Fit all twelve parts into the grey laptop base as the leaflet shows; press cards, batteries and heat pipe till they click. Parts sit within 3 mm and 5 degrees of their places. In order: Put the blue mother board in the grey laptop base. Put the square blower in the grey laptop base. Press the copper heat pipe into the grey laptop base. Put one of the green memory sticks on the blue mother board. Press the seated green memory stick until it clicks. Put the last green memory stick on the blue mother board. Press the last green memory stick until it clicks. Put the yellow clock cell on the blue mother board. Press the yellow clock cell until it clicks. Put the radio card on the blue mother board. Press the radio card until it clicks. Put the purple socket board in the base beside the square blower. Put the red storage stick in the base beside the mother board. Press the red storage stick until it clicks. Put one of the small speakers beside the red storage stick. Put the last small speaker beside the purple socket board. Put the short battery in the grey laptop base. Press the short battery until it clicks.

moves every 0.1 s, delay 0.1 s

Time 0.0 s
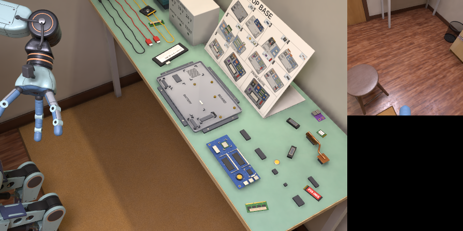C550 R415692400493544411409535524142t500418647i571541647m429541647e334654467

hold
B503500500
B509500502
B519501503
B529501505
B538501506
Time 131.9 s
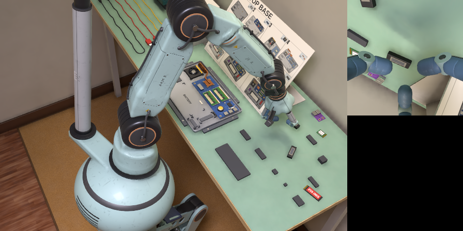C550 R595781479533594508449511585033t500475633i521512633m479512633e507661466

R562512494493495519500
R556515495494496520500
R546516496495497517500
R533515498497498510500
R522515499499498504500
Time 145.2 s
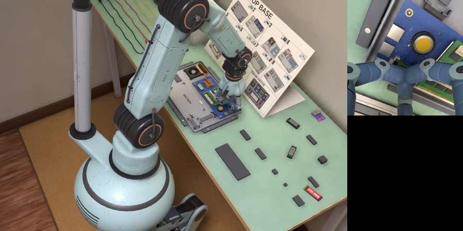C550 R548793507501600500451500587000t500492630i507503630m494503630e504662476

R500513500t500497503
Rt500500501i498499500m502499500
Rt500504499i493496497m507496497
Rt500508496i488493492m512493492
Rt500511494i485492489m515491488
R501500501500500500500
R500498501500500501500
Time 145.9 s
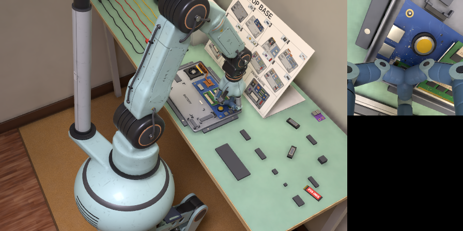C550 R548794506501600500452500587000t500492629i506503628m494503629e504662476

R499497499t500510494i486492489m514492489
R498489490t500497503i503502503m497502503
R498482481501499499500
R499486483501499498500
hold
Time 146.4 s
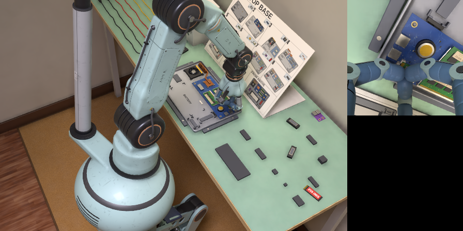C550 R548788502501600501451499587002t500491632i508504632m492504632e500660472

hold
R499491490500499499500
R499481477501499498500
R501479460502496494500
R507483448503492490500
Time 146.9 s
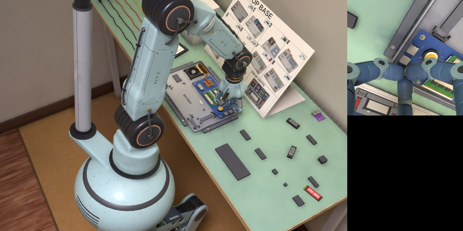C550 R548784496503600502450500587004t500490633i509505632m491505633e494657467

R521488446502489485500
R537492451500488482500
R552496468498487485500
R564499484497487488500
R568503501498489491500
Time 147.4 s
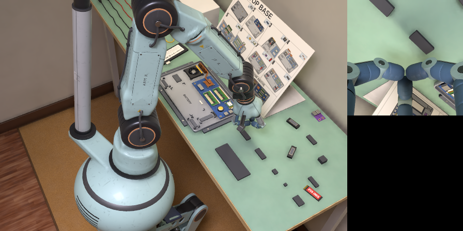C550 R566778471528596508434513574004t500490633i509505632m491505633e486654462

R567505513501490494500
R566506522504490500500
R565507528505490505500
R563509533506490510500
R560511536507491514500
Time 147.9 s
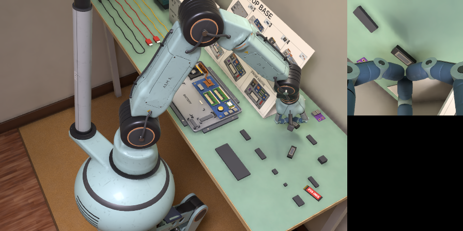C550 R601780480526595518421510561004t500490633i509505632m491505633e514664465

R554513536506492514500
R546514533505494512500
R533514526503496507500
R523514519502498503500
R514513513
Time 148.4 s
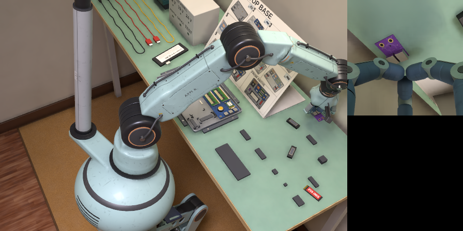C550 R624787496503596527415488551004t500490633i509505632m491505633e543688468

R508512508501500500500
R503507504
R501503501
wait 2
R500501500
R500503500
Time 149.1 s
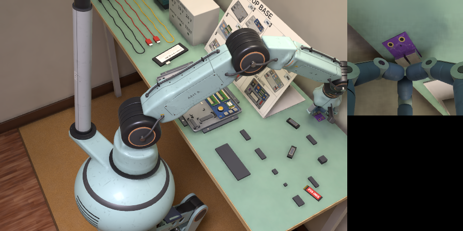C550 R627791499503596528415487551004t500490633i509505632m491505633e547694469

R499505500
R499505501
R500505501
R500505500
R500505500
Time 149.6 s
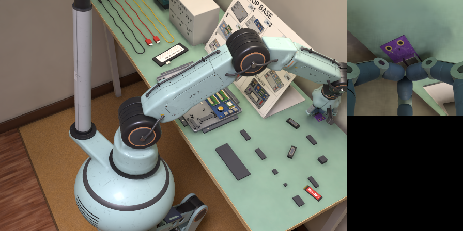C550 R627793499503596528415487551004t500490633i509505632m491505633e548695469

R500504500
R500504500
R500500500
hold
Ri501500501
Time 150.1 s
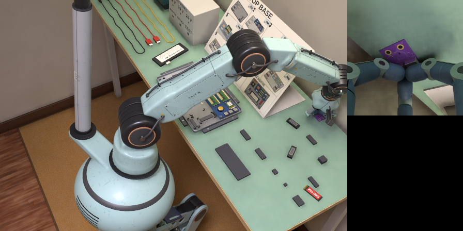C550 R627794499503596528415488551003t500490632i508505632m491505633e548695470

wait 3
R498501499i501500501
R496502498
R494502497
R491502497
R488502496i502501502
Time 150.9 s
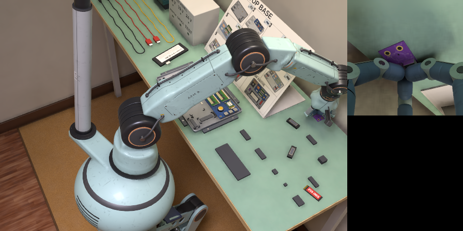C550 R626795498503596528415487551003t500490632i508504632m491505633e547694469

R487502495
R487502495i503501503
R487501496t500499501
R487500496i502501502
R489498496i500500499
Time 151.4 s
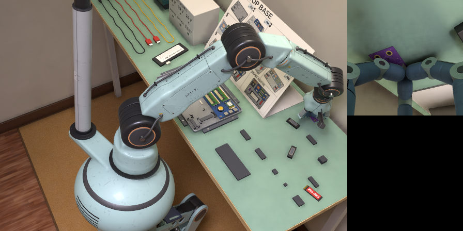C550 R619795496503596528415488551004t500491632i509505634m491505633e543689469

R494494498i499500499
R498491500i499500499
R500493500
hold
hold
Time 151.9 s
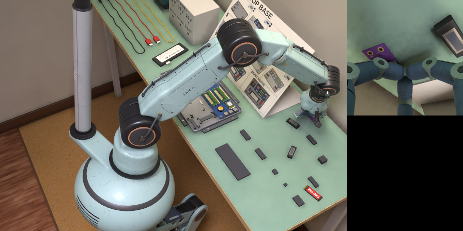C550 R616792495503596528415488551004t500490633i509505633m491505633e541685468

hold
R504493503499510502500
R509488506498521504500
R512492507498529505500
R512500507498532506500
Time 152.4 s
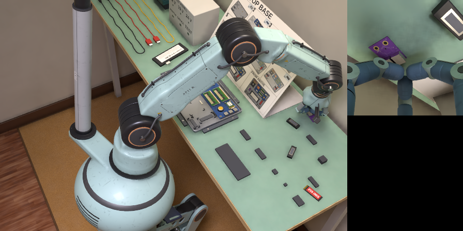C550 R619789496505597526428486567004t500490633i509505633m491505633e540685469

R509506505498523504500
R506508504499513502500
R503506502
R501502500500501500500
hold
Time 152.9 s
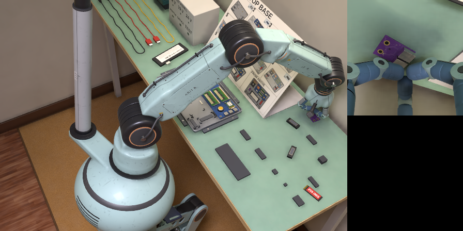C550 R622791498507597522451484586004t500490633i509505633m491505633e542688471

hold
R500501500
R500503500
R500504500500501500500
R500505500
R499505500
R499505500
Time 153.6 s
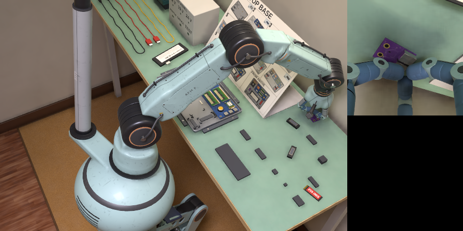C550 R622793498507597522452484586004t500490633i509505633m491505633e543689471

R500504500499500500500
R501505500
R501505500500500500500
R500500500
hold
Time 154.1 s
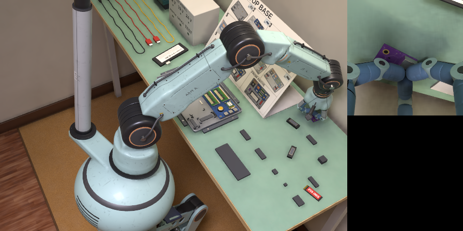C550 R622795498507597521452485586003t500491632i508505632m491505633e544690472

hold
hold
R500500500
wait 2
R498501499
R496502499
R494502499
R491501499
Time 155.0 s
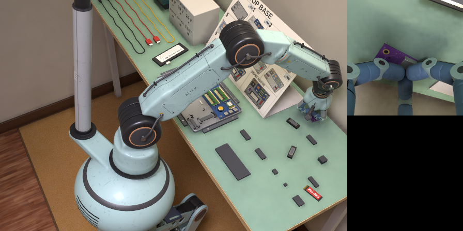C550 R622794498507597521452484586004t500490632i509505633m491505633e543689471

R489500498
R490498498
R494494499
R498491500
R500493500
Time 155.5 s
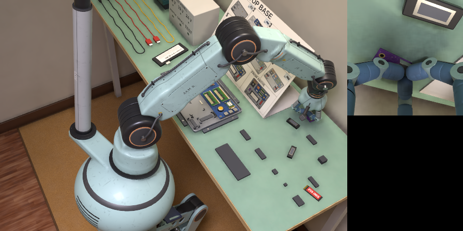C550 R617793497507597521452484586004t500490633i509505633m491505633e540685471

hold
hold
hold
R501497499498501501500t500488500i510506500m490506500
R503495498495502502500t500479501i518510500m482510500
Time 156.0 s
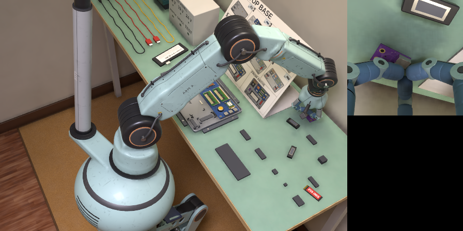C550 R617792497507598521452485587004t500490633i509505633m491505633e539685471

R505496497492502503500
R506499496491503503500
R505501497491504503500
R504503497492503503500t500500499
R504504498494502502500
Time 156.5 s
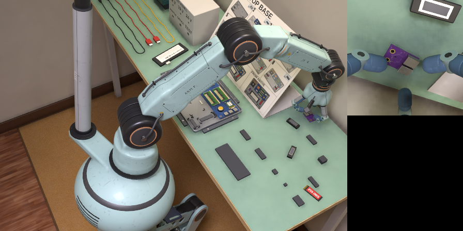C550 R619791495502600507458495590045t500469634i526515633m474515633e542688473

R503504498496502501500
R501504499497501500500
R501504499498501500500
R501504500
R500503500
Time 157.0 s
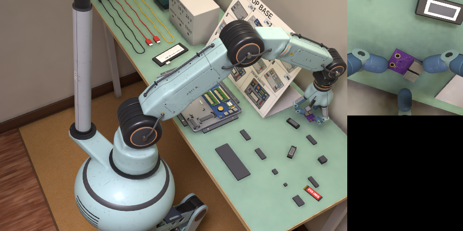C550 R620793494500600500460500592045t500470633i526515633m473515633e544692475

R500502500
hold
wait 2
R500501500
R500503500499499500500
R500505500
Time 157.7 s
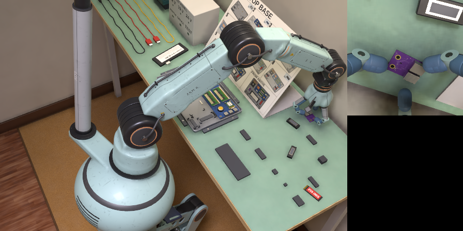C550 R621794494500600500460500592045t500470633i526515633m473515633e544692475

R500505500
R500505500
R499505500
R500505500
R500505500
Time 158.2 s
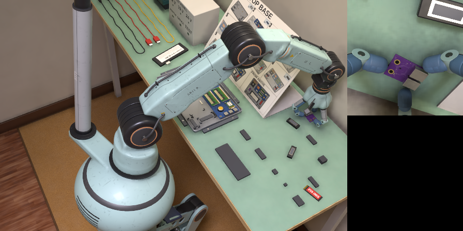C550 R620796494500600500459500591045t500470633i526515633m473515633e545694475

R500504500
R500500500
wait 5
Rt500506500i496498500m504498500
hold
Rt500506500i496498500m504498500
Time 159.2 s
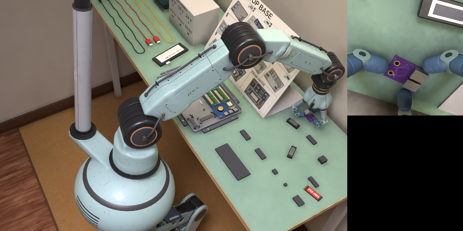C550 R620797494500600500459500591041t500472633i525514632m475514632e545694476

Rt500504500i496498500m504498500
Rt500503500i496498500m504498500
Ri499499500m502499500
R500501500t500499499i497499499m503499499
Rt500501498i495497497m506497497
Rt500502498i494497497
Rm506497497
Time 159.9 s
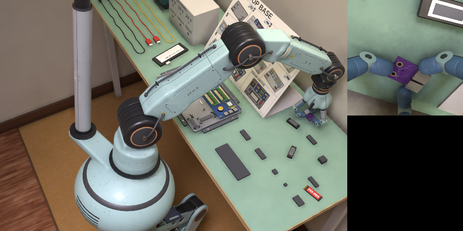C550 R620797494500600500459500591033t500477632i522512633m478512633e545694476

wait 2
R500499500
R500498500
R500496500m506498497
R500494500t500501499
R500491500m506499497
R500488500
